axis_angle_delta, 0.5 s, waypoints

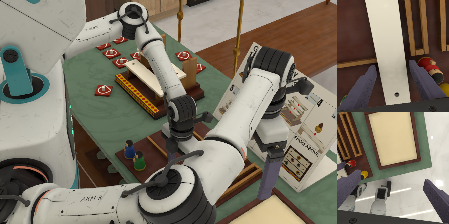R 507 -176 331, 0 0 -100, 0 -100 0, 128. L 426 88 34, -1 0 -100, 40 -92 -1, 67. Base. Camera 205 -691 981, 17 74 -65, 97 -23 0

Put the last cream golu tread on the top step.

right position: 0.0 0.0 0.0
left position: 0.0 0.0 -0.2; rotation: -0.35 -0.93 0.06 0.5; gripper: 2.7
